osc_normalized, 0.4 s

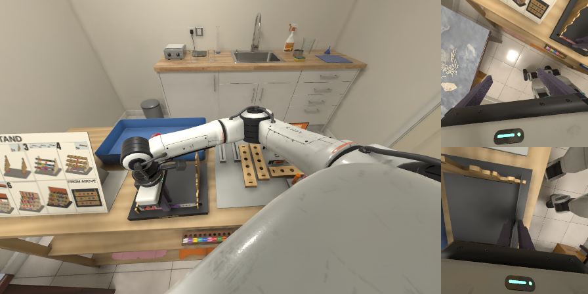R 424 -34 60, 0 0 -100, -84 54 0, 18. L 380 330 324, 0 0 -100, 0 -100 0, 128. Base. Head -37 45. Camera 135 -49 562, 56 -43 -71, -60 -80 0

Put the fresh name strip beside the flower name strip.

[-0.141, -0.296, 0.323, 0.005, -0.005, 0.001, 0.53, 0.000, 0.000, 0.000, 0.000, 0.000, 0.000, -1.00, 0.000, 0.000, 0.000, 0.000, 0.000]
